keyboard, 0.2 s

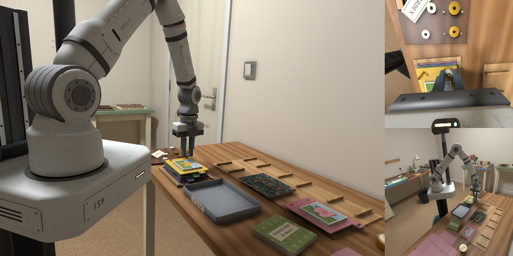R -7 301 907, 0 100 1, 88 -1 48, 19. Base. Camera 363, 1 22 98, 100 -4 0

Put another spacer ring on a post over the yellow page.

> f4 x8
